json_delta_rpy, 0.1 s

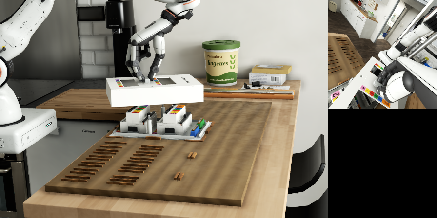R 542 142 198, -3 -4 -100, -91 -42 5, 9, tips 22 54 176, 34 85 178, 9 84 177, -15 61 79, -31 60 72. Base. Camera 1033 -1577 544, -24 94 -25, 97 24 -4

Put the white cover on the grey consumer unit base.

{"arm": {"position": {"x": 8.4, "y": -7.1, "z": -8.4}, "rotation": {"roll": -0.1, "pitch": -0.1, "yaw": -6.4}, "grip": 0.00}}
